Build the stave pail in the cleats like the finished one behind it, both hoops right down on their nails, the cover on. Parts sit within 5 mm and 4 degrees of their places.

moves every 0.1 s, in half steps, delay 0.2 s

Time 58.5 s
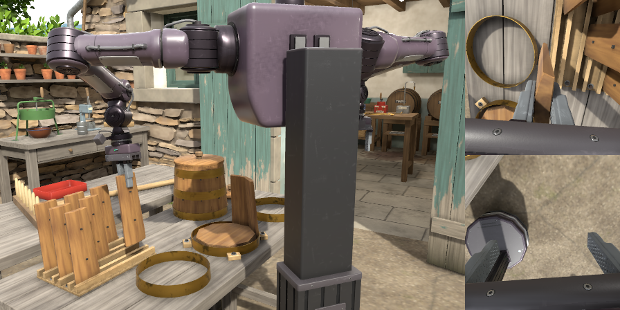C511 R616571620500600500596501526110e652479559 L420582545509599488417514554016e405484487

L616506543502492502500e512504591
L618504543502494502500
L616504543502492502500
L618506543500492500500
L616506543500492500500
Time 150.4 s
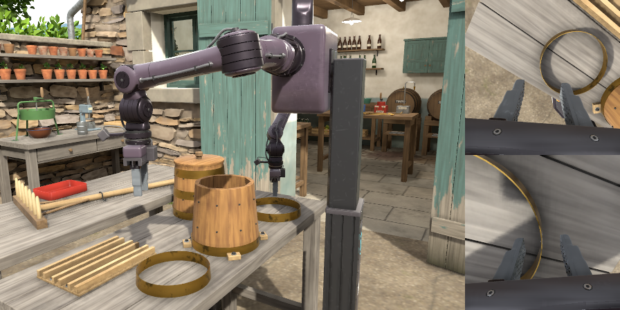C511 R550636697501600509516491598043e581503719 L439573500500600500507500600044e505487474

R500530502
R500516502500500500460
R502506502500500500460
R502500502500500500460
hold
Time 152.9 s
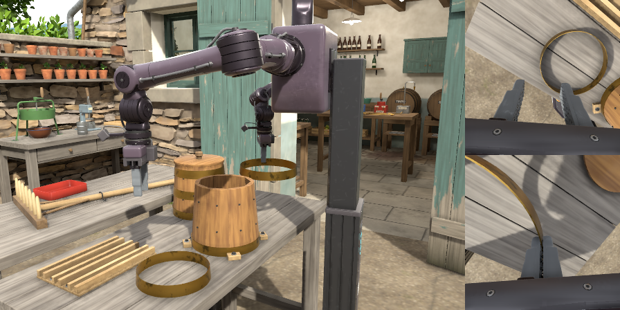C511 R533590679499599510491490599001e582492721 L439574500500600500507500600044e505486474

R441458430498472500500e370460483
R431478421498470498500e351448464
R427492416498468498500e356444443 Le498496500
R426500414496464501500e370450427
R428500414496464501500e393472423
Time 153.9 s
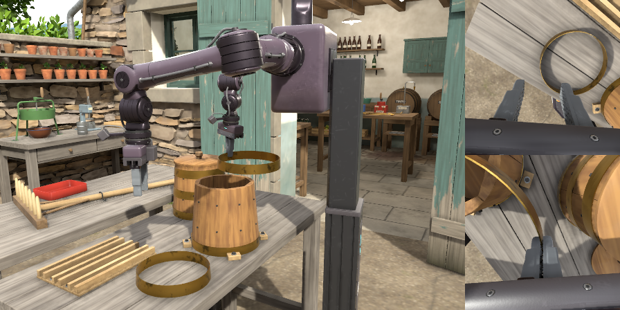C511 R492577634494599508433490574001e517477691 L439573500500600500507500600044e505486473

R426496412496466499500
R426496414498466498500 L504498501
R431496417498468500500
R443496432498472500500
R458498450498480500500
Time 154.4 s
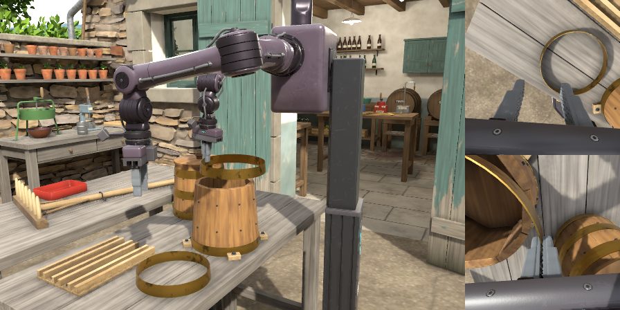C511 R472578612492600506414491551001e506477672 L439574500500600500507500600044e505486473

R478506473498488500500
R495514491
R502514500498500498500
R502508502
R504502501
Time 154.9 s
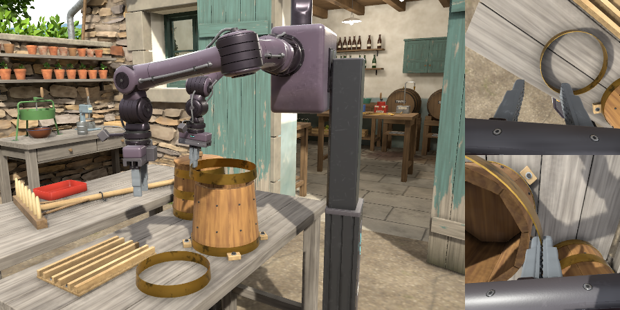C511 R463580602491599504408490538001e503479658 L439574500500600500507500600044e505486473

R504500501497500496500
R504498501
hold
hold
hold
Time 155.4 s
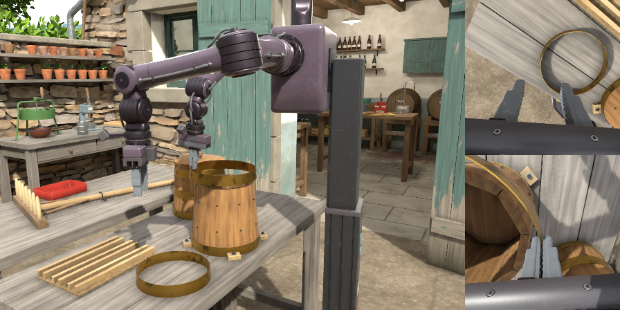C511 R463581602492600504408491539001e503480658 L439574500500600500507500600044e505486473

R506496501
R506494501
R506494501
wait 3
R504502501499500496500
R502508500
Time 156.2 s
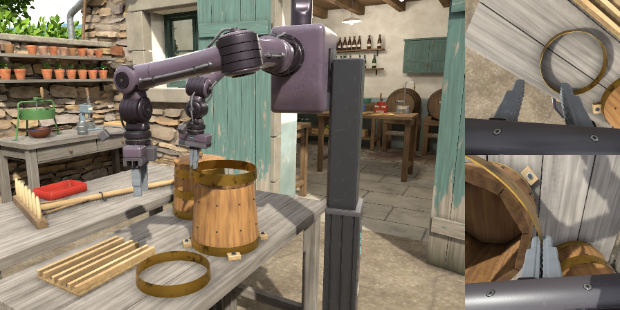C511 R464581602492600504408491539001e503480658 L439574500500600500507500600044e505486473

R500516500497500496500
R500524500497500494500
R500528500497500492500
R500530500497500492500
R502530502497500494500
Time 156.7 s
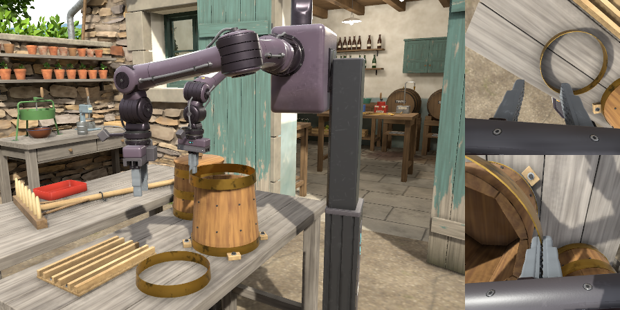C511 R463586602494600503408494539001e502483657 L439574500500600500507500600044e505486473

R502528502497500494500
R502518502497500494500
R505508503
hold
hold
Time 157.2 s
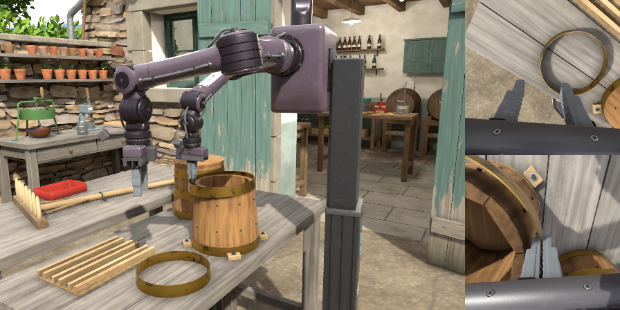C511 R462594602498600501408498539001e502488654 L439574500500600500507500600044e505486473

hold
R502498500497500496500
R502504500497500494500
R504506501
R504506501
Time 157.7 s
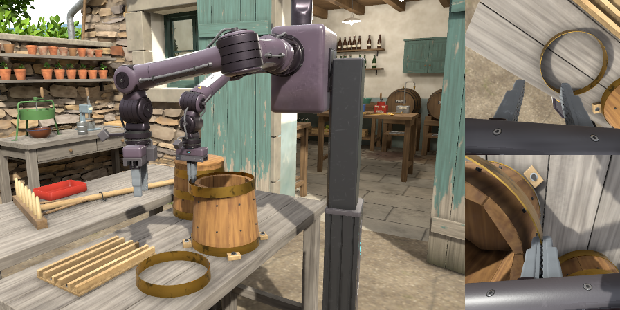C511 R462594602499600500408499539001e502489654 L439574500500600500507500600044e505486473

R504508501
R504508501
R504506501
R506506501
R506506501
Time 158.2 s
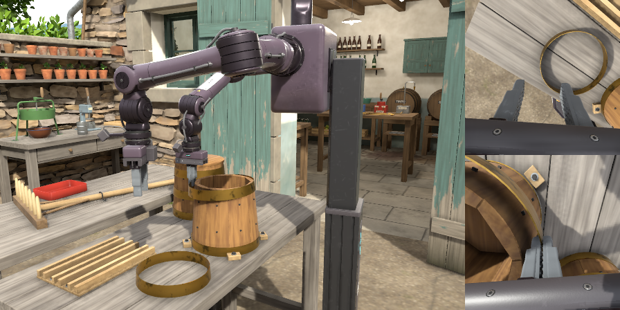C511 R462598602500600500408500539001e502491653 L439574500500600500507500600044e505486473

R508506501
R508506501
R508506499
R508506499
R508506499
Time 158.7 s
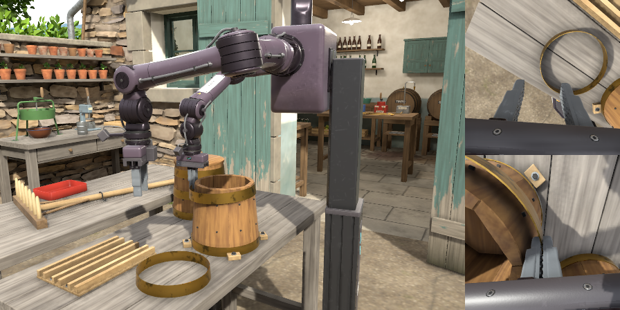C511 R463601602499600500408499539001e502493653 L439574500500600500507500600044e505486473

R508506501
R506506501
R504506501500500498500
R504506501500500500500
R504508501500500502500
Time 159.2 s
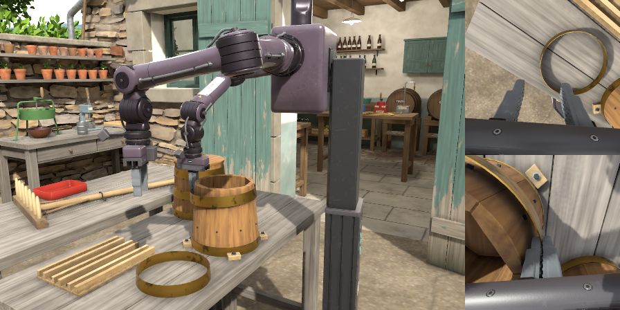C511 R463603601499600500408499539001e503494652 L439574500500600500507500600044e505486473

R504508501e504518497
R504506501500500500500e504522497
R505506503500500502500e501520496
R504508501500500502500e503518495
R504508499500500502500e503518493
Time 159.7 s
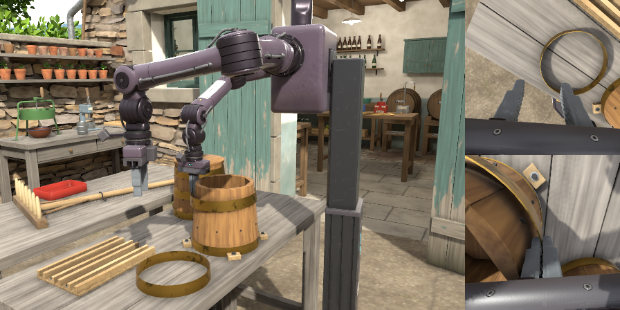C511 R463606601497600502408497539001e503498652 L439574500500600500507500600044e505487473

R502508500e506518497
R502508502500500502500e503518495
Re504514497
R502500502
R502498502
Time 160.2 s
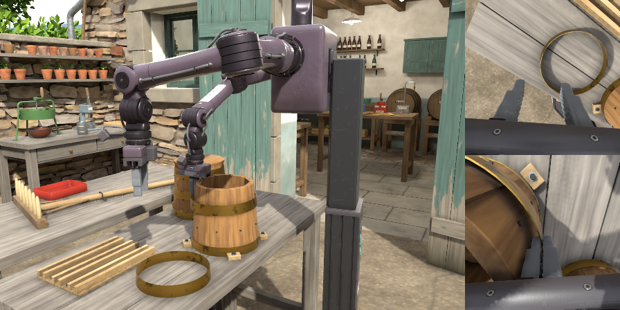C511 R464609601495600503408494538001e504502653 L439574500500600500507500600044e505487473

hold
hold
R502500502500502502510
R502500502500502502508
hold
hold
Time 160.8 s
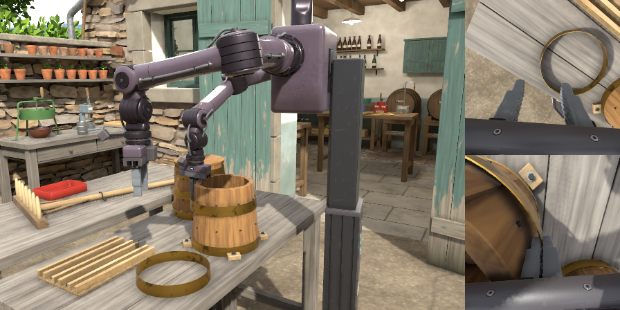C511 R463609601493600503408492539005e504503653 L439574500500600500507500600044e505486473

R506494499 L504502501
R502490502 L506508501
R498482502 L512530500498502502500
R497472505 L516562500496504503500
R495458505 L520590499496504501500
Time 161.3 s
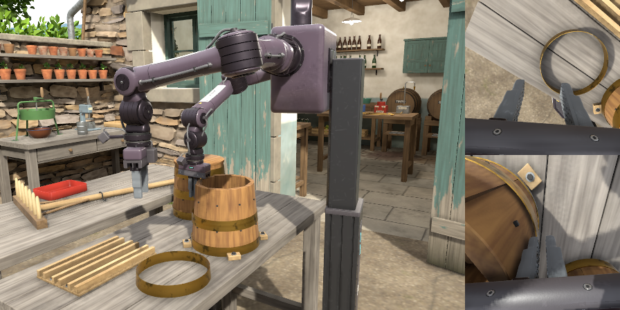C511 R463608602493600503408493539008e504503653 L439576500500600500507500600044e505486473

R495442505 L524608498494506501500
R495430505 L526616498494506501500
R497426505e494480503 L526618498494506503500e450516528
R499440504e496464503 L524610498494506503500e454530529
R503462504 L526602498496506503500
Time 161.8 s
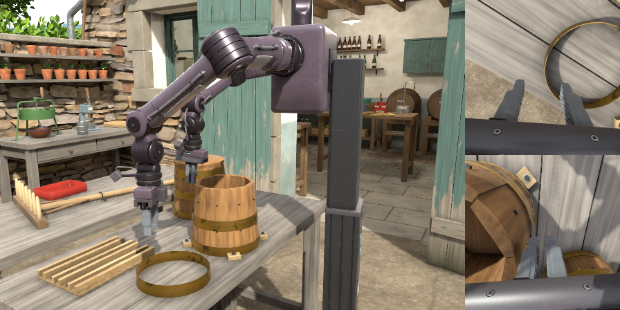C511 R460591602493600503408493539008e503494658 L445607499499600494513506599044e496487478

R503478506500500500540 L518578499498504502500
R506490511500500500540 L510556500498502502500
R513494530500504500540 L507546503498502500500e477534524
R525492559500508498540 L505546503
R533488584498510498540 L504542501
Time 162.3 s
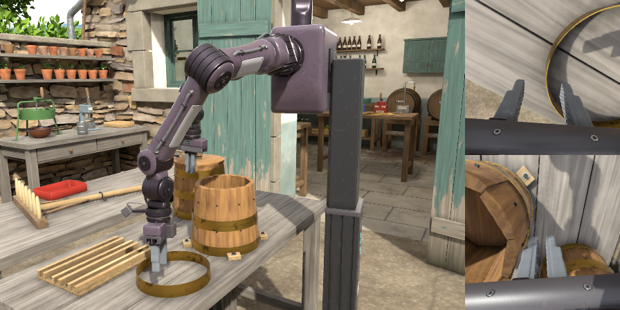C511 R461585604493600503408493539010e503489659 L449627498499600492516508598044e488494484

R539486599498512498533 L502524502
R542486607500512498500 L502510502
R545486609500512498500
R542484607499514496500
R542484607499514496500
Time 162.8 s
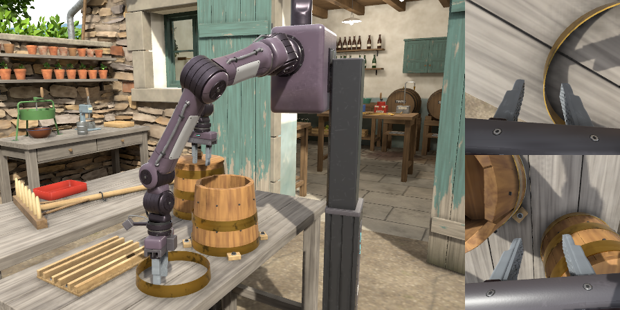C511 R470582629495600502413494549050e510486682 L449635498499600492516509598044e485500488

R542486607500512498500
R543486609500514498500
R543484609498514498500
R543484609498514498500
R542484607500514498500
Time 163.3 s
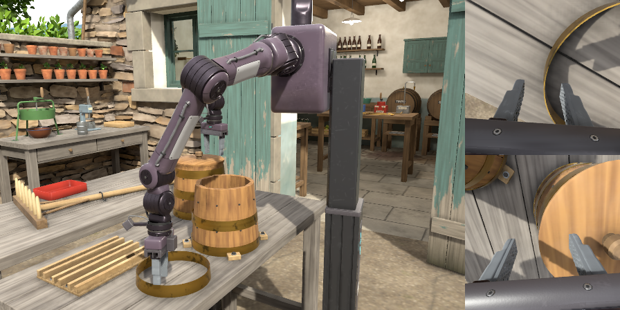C511 R481578659498600502420497560064e529483705 L449635498499600492516508598044e485500489

R542486607499512496500
R539486599499512496500
R536488588500512498500e564490523
R528492565498508500500e546492513
R516494538500504500500
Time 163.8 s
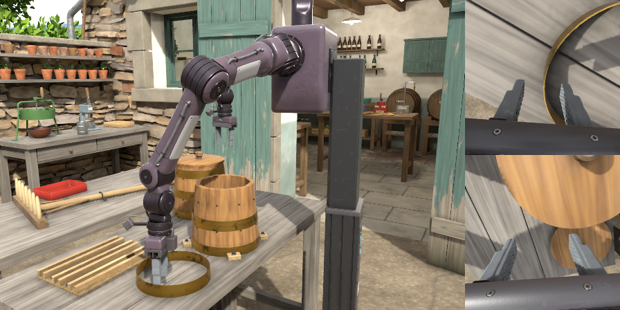C511 R493574690500600500429500570064e556480719 L449635498499600492516509598044e485501488

R507496517
hold
hold
hold
hold
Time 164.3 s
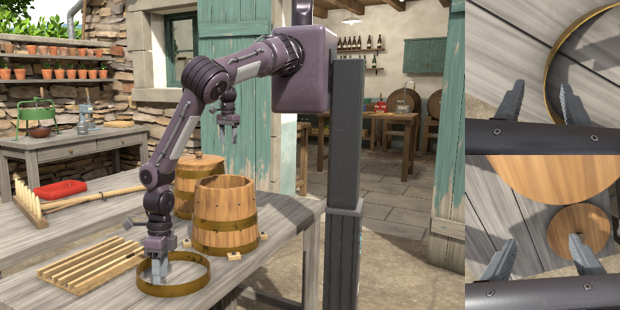C511 R495573695500600500430500572064e560479720 L449635498499600492516508598044e485501488

L504506501
L504518501
R502500502 L502530502
L502534502
L504526501
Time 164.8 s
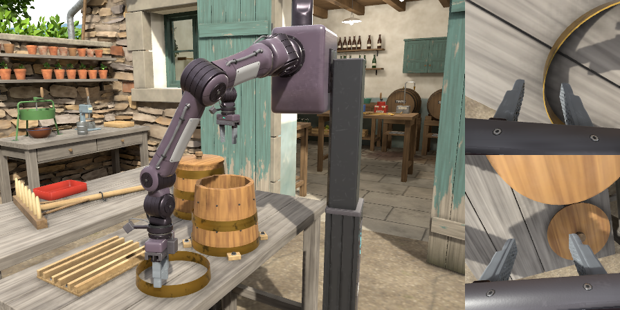C511 R495573695500600500430500572064e560479720 L449638498499600492516508598044e484502490

L504512501500500500460
L502504502500500502460
L502500502500500502460
hold
L502496502500500500460
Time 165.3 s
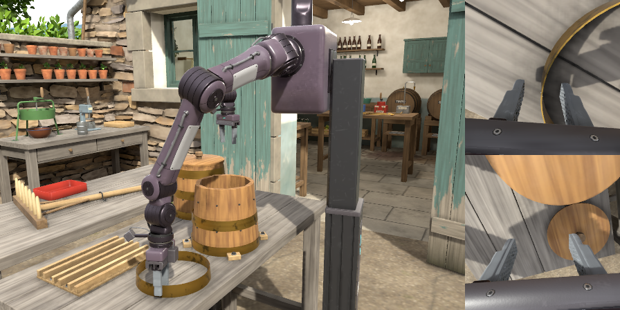C511 R495573695500600500430500572064e560479720 L449644499498600492516508598044e482506493

L502498502500500500472
hold
L502498502
L502496502
L502486502
L502470502
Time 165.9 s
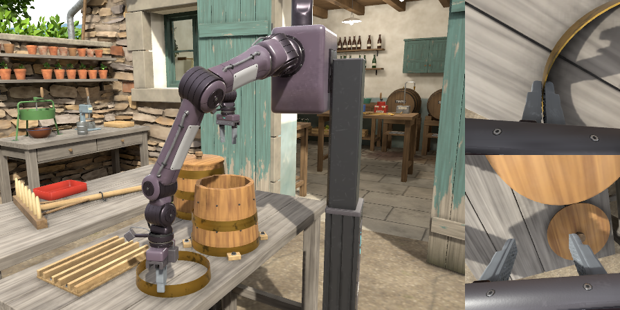C511 R495573695500600500430500572064e560479720 L450644498498600492516508598002e482506493

L503446504
L501430504
L498426510502504500500
L491428522502506500500e511464482
L485420533502510500500
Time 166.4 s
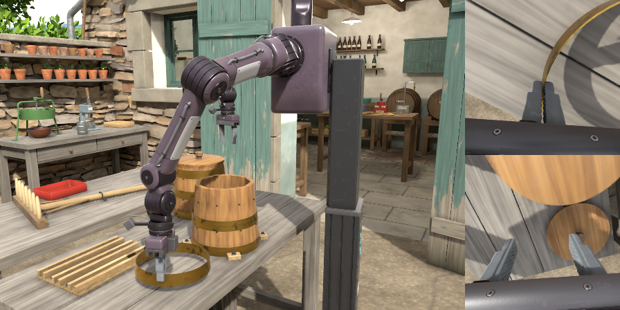C511 R495573695500600500430500572064e560479720 L449634499498600491516509598002e486499487

L480408541502512500500
L480402543502514500500
R504498501 L481398545502514500500
L479396546502514500500
L479398548502514498500
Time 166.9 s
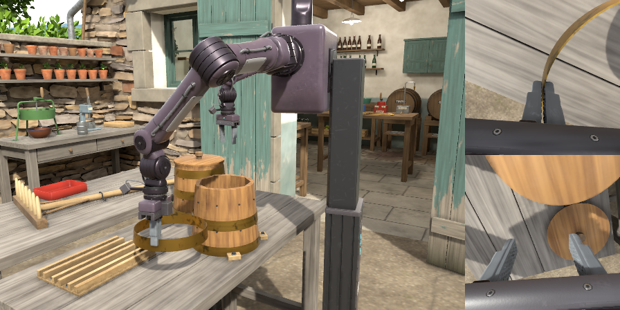C511 R495573695500600500430500572064e560479720 L445610508497600491527509596002e491490481

L481402549502514498500
L486408555502516500500
L502428564502522500500
L518452578500528500500
L534474592500534500500e461492526
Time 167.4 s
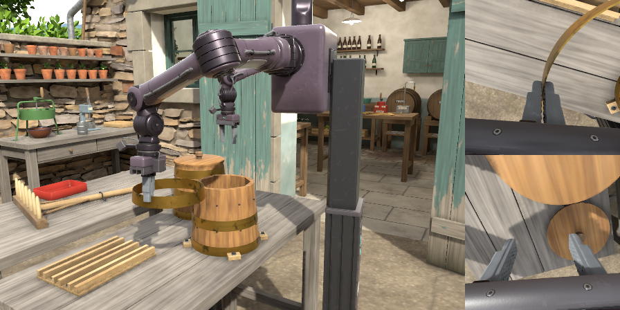C511 R495573695500600500430500572064e560479720 L439583521496600492541509591002e492486480

L546490600502538498500
L550496604504542497500
L550498604502542498500
L550498604502540498500
L550498604504540497500e442484570
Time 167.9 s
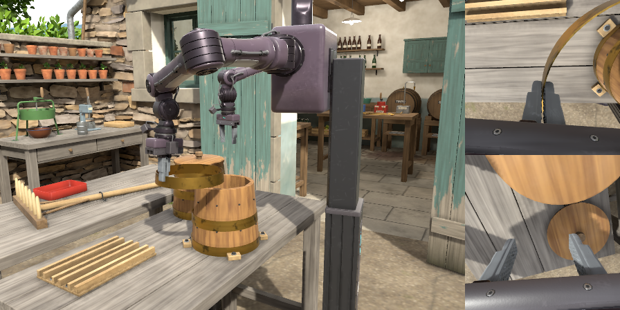C511 R495573695500600500430500572064e560479720 L448577545493600493569510572002e482485488

L550498602504540497500e442468582
L547496596502538500500e447474589
L543496581502530498500
L531498558502522498500
L519508532502512498500
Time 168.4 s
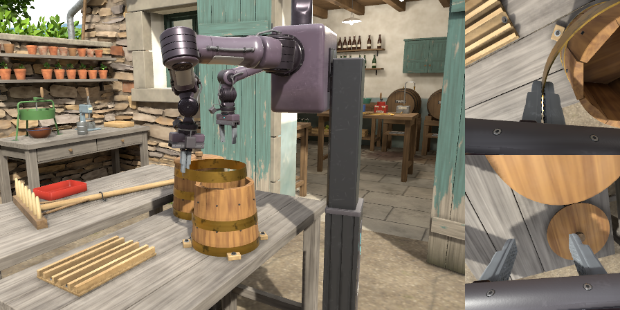C511 R495573695500600500430500572064e560479720 L461577573491599496591510540002e467481509

L510516511502506498500
L504514501
L502508500
L504502499
L504500499
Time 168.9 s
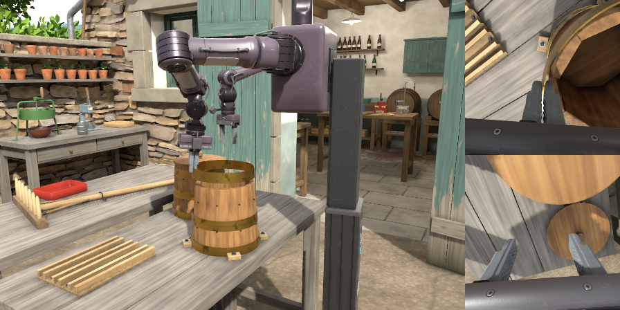C511 R495573695500600500430500572064e560479720 L465580582491600497595510529002e463482517

hold
L504496499501500496500
hold
hold
L502498502
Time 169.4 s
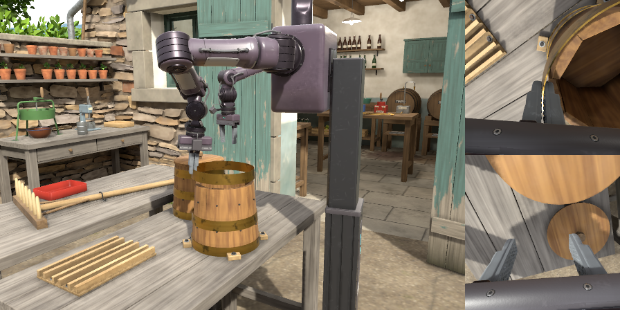C511 R495573695500600500430500572064e560479720 L465581582491600497595509529002e463483517

L504502501
L506506501
L508508501
L508506501502500498500
L506506501
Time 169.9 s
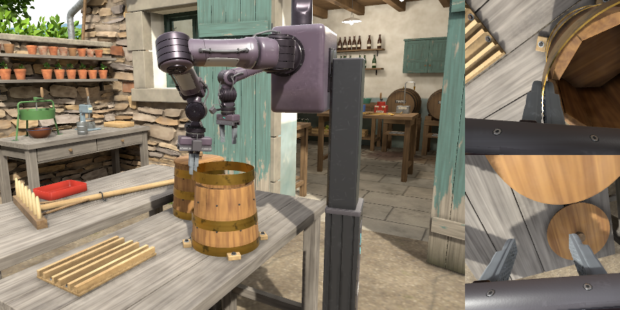C511 R495573695500600500430500572064e560479720 L465582582491600498595509529002e463483517

L506506499
L506508499502500498500
L504508501
L504508501
L504506499
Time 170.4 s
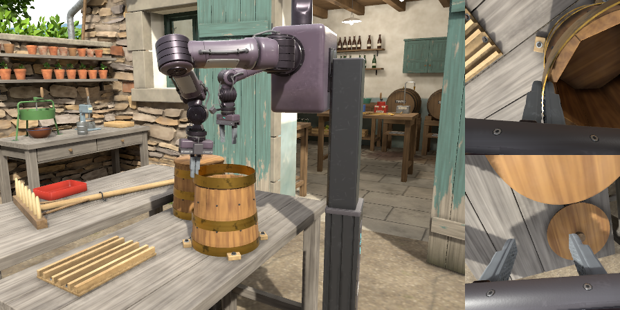C511 R495573695500600500430500572064e560479720 L466585582492600498595508529002e463485517

L504506499
L502508500
L502508500
L504508501
L504508501
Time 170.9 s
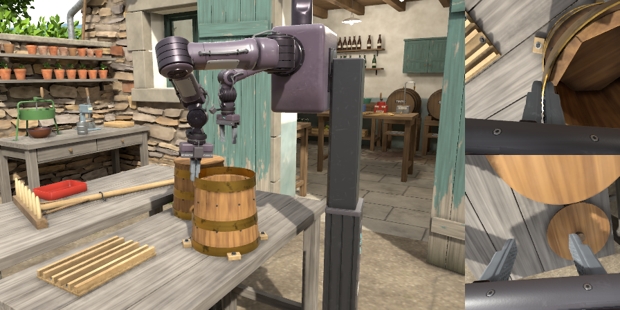C511 R495573695500600500430500572064e560479720 L466588582492600498595508529002e463487518

L504506499
L504502499
hold
hold
L502498500500500500510
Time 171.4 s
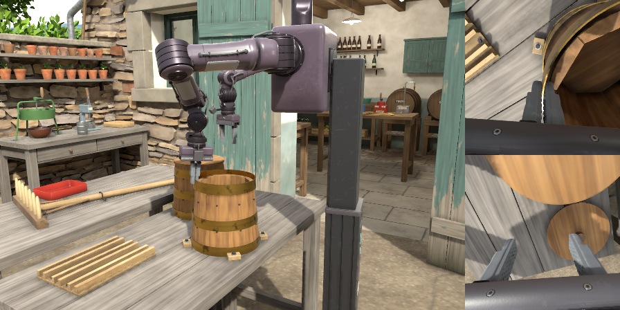C511 R495573695500600500430500572064e560479720 L466590582492600498595508529002e463488518

L502498500500500500507
hold
hold
hold
hold
